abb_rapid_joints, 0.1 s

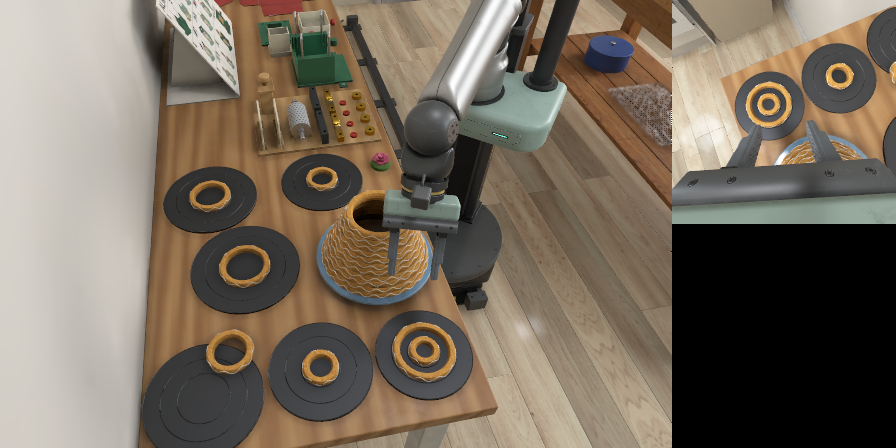R joints -21 42 -21 74 32 42 147, 751 123 966, 44 17 -88, 36 -93 0, 56. Torso joints 460. Camera 1236 255 1621, -58 -33 -75, -49 87 0
MoveAbsJ [-20.7,41.8,-21.4,74.2,31.6,41.5,147.3], vmax, fine, tool0;
g_MoveTo 55.6;
Set_torso [459.9];

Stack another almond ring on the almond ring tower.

MoveAbsJ [-20.6,50.2,-21.1,62.5,30.7,47.5,149.5], vmax, fine, tool0;
